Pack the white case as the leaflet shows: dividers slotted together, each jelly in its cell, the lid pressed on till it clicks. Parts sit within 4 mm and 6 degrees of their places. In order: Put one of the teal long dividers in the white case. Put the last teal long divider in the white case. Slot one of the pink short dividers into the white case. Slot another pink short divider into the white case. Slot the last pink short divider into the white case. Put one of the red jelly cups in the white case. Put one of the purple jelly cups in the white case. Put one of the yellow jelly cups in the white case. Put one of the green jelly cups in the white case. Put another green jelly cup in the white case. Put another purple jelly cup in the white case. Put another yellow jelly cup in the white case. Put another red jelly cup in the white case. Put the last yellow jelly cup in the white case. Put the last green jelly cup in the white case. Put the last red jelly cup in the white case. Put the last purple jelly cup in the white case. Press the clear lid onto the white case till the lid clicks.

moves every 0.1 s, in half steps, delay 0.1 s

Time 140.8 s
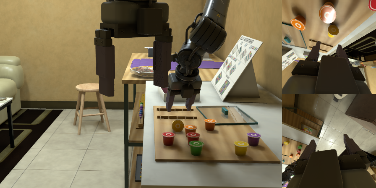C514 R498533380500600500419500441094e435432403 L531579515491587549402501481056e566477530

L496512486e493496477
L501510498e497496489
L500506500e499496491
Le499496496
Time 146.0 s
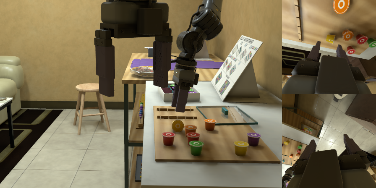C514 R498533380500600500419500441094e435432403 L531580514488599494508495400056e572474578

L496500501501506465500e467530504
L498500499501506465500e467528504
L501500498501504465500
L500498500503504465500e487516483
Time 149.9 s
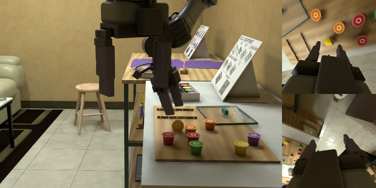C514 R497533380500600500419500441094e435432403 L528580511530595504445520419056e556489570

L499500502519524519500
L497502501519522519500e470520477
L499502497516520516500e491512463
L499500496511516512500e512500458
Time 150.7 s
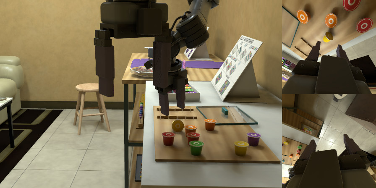C514 R497533380500600500419500441094e435432403 L527580510509598519419518445056e558489556

L496500505519522519500e523476442
L500498500519522519500e520474439
L503498499518524521500e514474439
L502498501518524521500e509476440
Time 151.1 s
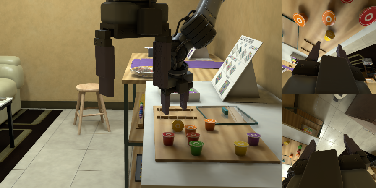C514 R497533380500600500419500441094e435432403 L528580511500595533409513462056e564483543

L499498502519524519500e503478440
L502498501517522518500e496480442
L506504494513516513500
L512508489508508507500e490492465
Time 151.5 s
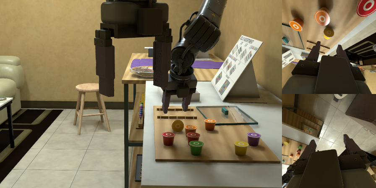C514 R497533380500600500419500441094e435432403 L528580511494589544402504478056e565478530

L506510494e495492475
L504510495e499494485
L500510500e499496489
L500506500e501496492
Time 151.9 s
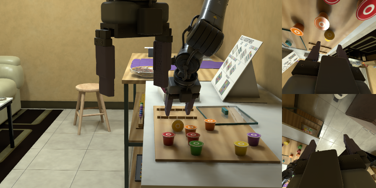C514 R498533380500600500419500441094e435432403 L530582510492587549401500484056e564477524

hold
hold
hold
L502510501496506501500
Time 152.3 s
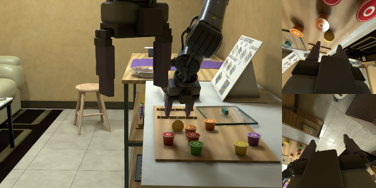C514 R498533380500600500419500441094e435432403 L530582510492587549401500484056e564476523

L504520499494512500500e500496494
L504526499494512500500e497494484
L504530495494510500500
L501532498
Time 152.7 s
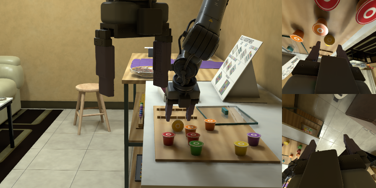C514 R497533380500600500419500441094e435432403 L531587509496589546400500491056e564476522

L497534501
L500528500
L501520498
L500510500
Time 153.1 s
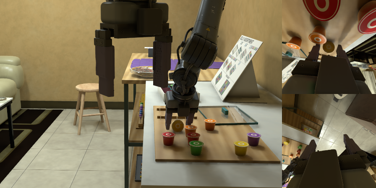C514 R497533380500600500419500441094e435432403 L531594509496589546400499493056e560478520

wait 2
L500500500500500500480
hold
L500500500
hold
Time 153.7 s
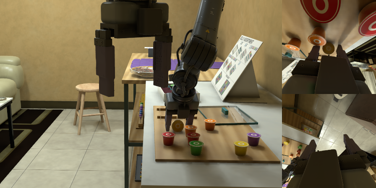C514 R498533380500600500419500441094e435432403 L531595509496589546400499493056e559479520

hold
hold
hold
L500500500498500499496
hold
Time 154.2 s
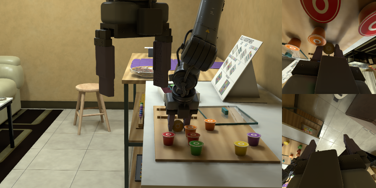C514 R497533380500600500419500441094e435432403 L531595509496589546400499493039e559479520

L500500500500500500500
hold
L500500500
L500486500
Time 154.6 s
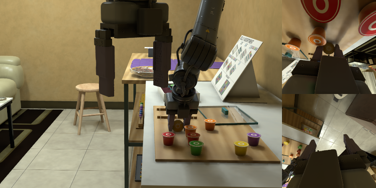C514 R497533380500600500419500441094e435432403 L531595509496589545400500493039e559479521

L500460500
L504444506499498497500
L508444515496494494500e549468524
L506460519490488491500e546470528
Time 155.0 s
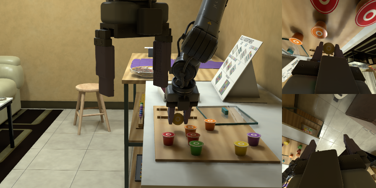C514 R497533380500600500419500441094e435432403 L531587510497590544400501492039e564476523

L506482513483482486500e535482535
L504496508480478485500
L503498505480476483500
L505500504480476483500
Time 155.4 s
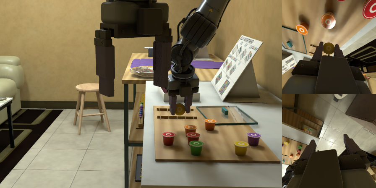C514 R497533380500600500419500441094e435432403 L532582513501594533403509479039e572471531

L507500504478478482500
L506500506478478482500
L506500506478478482500
L506500506478478482500
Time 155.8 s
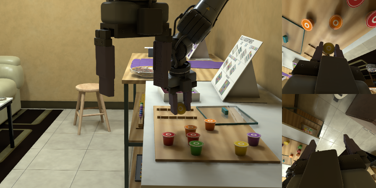C514 R498533380500600500419500441094e435432403 L534581514510598519410517460039e575471539

L508500509478478482500
L509500511478478482500e505500525
L509500511479476480500
L507498511478476482500
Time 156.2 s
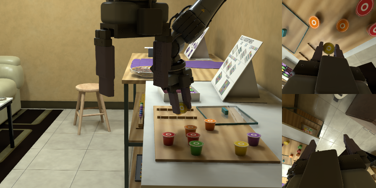C514 R497533380500600500419500441094e435432403 L536581516522597506421521442039e576472546

L506498513478478482500e498508539
L511498512478478482500e498506539
L509498511478478482500e498502525
L509498511478478482500e500500506
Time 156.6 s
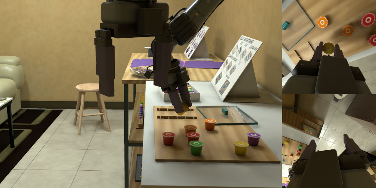C514 R498533380500600500419500441094e435432403 L537581518535594496437520425039e576473553

L509498511478478482500e499500489
L508496509478478482500e495504475
L508496507478478482500e491508470
L508498507479478480500e485512468
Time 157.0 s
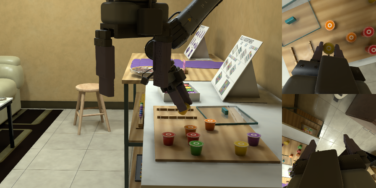C514 R498533380500600500419500441094e435432403 L539581521549586488454515413039e575474552

L508498509479478480500
L506498506480478483500
L504498506480478483500
L504508512485484487500
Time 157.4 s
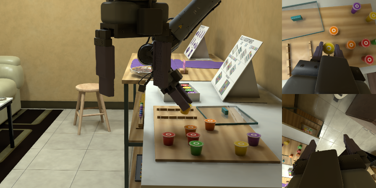C514 R497533380500600500419500441094e435432403 L541580522562577485469507405039e572477545

L505522516492492493500
L506534515
L501542509
L499540502
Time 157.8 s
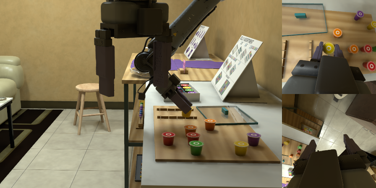C514 R498533380500600500419500441094e435432403 L542584525569570485479500402039e567481543

L500528500
L500516500
hold
hold
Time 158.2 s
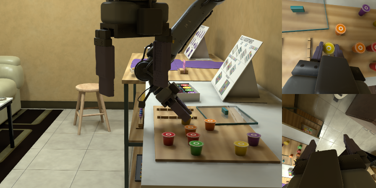C514 R498533380500600500419500441094e435432403 L542591526569570485479500402039e563484543

hold
L500502500499500502511
hold
hold
hold
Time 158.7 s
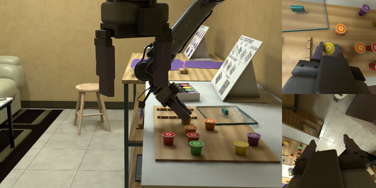C514 R498533380500600500419500441094e435432403 L542591526569571485479500402039e563484543

hold
hold
hold
hold
L502482501501498503500
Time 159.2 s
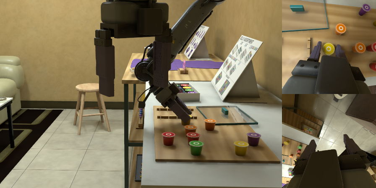C514 R498533380500600500419500441094e435432403 L542591526569571485479500402050e563484543

L502466501502498507500
L502474501502494520500
L497494501503490530500
L495500503503488535500e526480595
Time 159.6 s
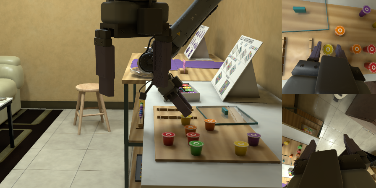C514 R498533380500600500419500441094e435432403 L542586526561578489483499401050e569480547

L493500502503488537500
L497500503501488536500
L499498497501488536500
L498498499501488536500
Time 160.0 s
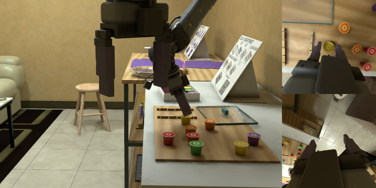C514 R498533380500600500419500441094e435432403 L541586526538592495493497400050e572476570

L497498501501488534500e481496565
L498498499503488535500e476502553
L496498499503488535500
L500498500501492528500
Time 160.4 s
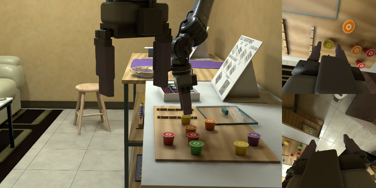C514 R497533380500600500419500441094e435432403 L540586526512599499503498400050e568475585

L500498500502494520500
hold
hold
L501500498
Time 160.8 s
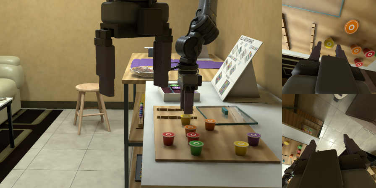C514 R498533380500600500419500441094e435432403 L540585526500600500507500400050e568474586

hold
hold
hold
L500514500
L503526499
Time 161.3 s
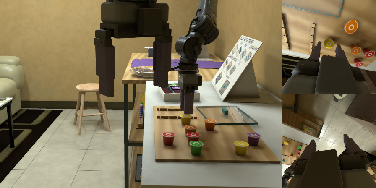C514 R497533380500600500419500441094e435432403 L540585526500600500507500400050e568474586

L500528500
L500522500
L500512500
hold
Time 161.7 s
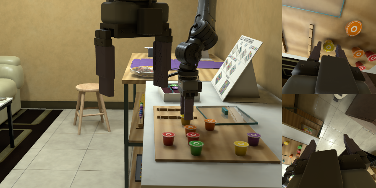C514 R497533380500600500419500441094e435432403 L540591526500600500507500400050e566476585

L500500500
L500500500499500502488
hold
hold
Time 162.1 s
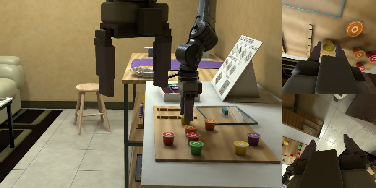C514 R497533380500600500419500441094e435432403 L540591526500600500507500400050e566477585

hold
hold
hold
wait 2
L500474500
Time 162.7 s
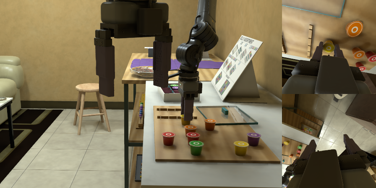C514 R498533380500600500419500441094e435432403 L540591526500600500507500400039e566477585

L501448504
L503436524498500499500
L504438546
L505464573496500499500
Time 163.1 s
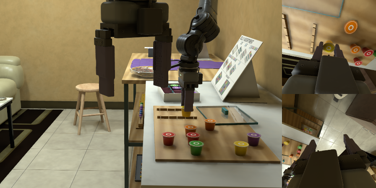C514 R498533380500600500419500441094e435432403 L540582528500600499507499400039e569471589

L507490593494500500500
L506500603494500500500
L509500600494500500500
L509500600494500500500
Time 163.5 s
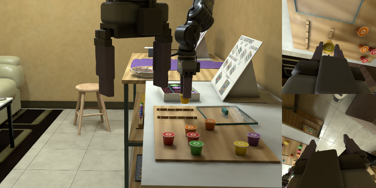C514 R498533380500600500419500441094e435432403 L542577547500600496507496400039e573456601

L509500600492500499500
L509500602492500499500
L509500602494500500500
L509500600494500498500
